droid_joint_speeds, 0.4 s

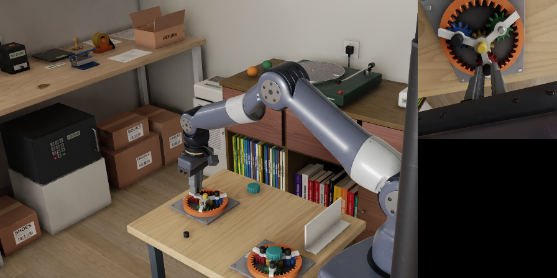R joints -16 67 46 1 61 -6, 679 177 851, 10 4 -99, -36 93 0, 13. Torso joints 508. Base. Camera -570 826 1670, 79 -44 -43, -52 -85 -7

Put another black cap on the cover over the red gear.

[0.00, 0.02, 0.00, 0.00, -0.02, 0.00, 1.00, 0.000, 0.000, 0.000, 0.000]
